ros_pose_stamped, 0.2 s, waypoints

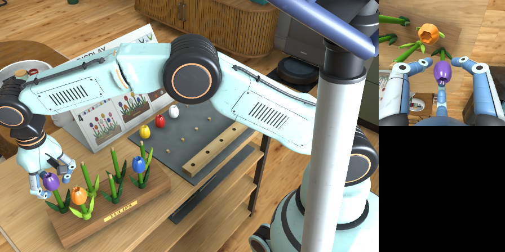R 472 424 170, 1 -1 -100, 46 89 0, 43, tips 0 -30 147, 26 15 147, -26 14 146. Base. Camera -118 590 833, 48 -55 -68, -76 -65 0
pose: {position: {x: 0.4720, y: 0.4238, z: 0.1699}, orientation: {x: 0.237, y: 0.972, z: -0.004, w: 0.006}}
gripper: {position: 0.0434}
thumb: {thumb_x: 0.0000, thumb_y: -0.0298, thumb_z: 0.1468}
index: {index_x: 0.0259, index_y: 0.0150, index_z: 0.1468}
middle: {middle_x: -0.0257, middle_y: 0.0143, middle_z: 0.1462}
base: {forward: 0.0000, left: 0.0000, turn_left: 0.000}

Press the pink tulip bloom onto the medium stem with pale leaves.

pose: {position: {x: 0.4720, y: 0.4238, z: 0.1841}, orientation: {x: 0.237, y: 0.972, z: -0.003, w: 0.006}}
gripper: {position: 0.0492}
thumb: {thumb_x: 0.0000, thumb_y: -0.0330, thumb_z: 0.1464}
index: {index_x: 0.0285, index_y: 0.0162, index_z: 0.1465}
middle: {middle_x: -0.0286, middle_y: 0.0163, middle_z: 0.1461}
base: {forward: -0.0001, left: -0.0002, turn_left: 0.000}
